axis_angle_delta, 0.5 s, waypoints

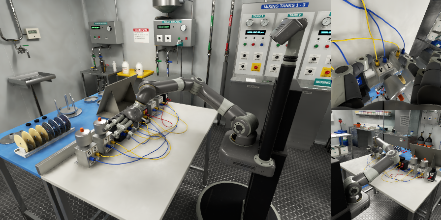R 636 396 120, 29 50 -82, 5 85 53, 71, tips 0 -49 174, 30 122 159, 0 46 176, -30 124 157. Base. Camera 48 1048 668, 41 -81 -42, -90 -45 -2

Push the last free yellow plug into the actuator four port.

position: -6.9 3.0 6.2; rotation: -0.99 0.04 0.10 20.1; gripper: 7.0; thumb: 0.0 0.1 0.1; index: 0.0 0.4 -0.3; middle: 0.0 0.0 0.0; ring: 0.0 0.0 0.0
base: 0.0 0.0 0.0
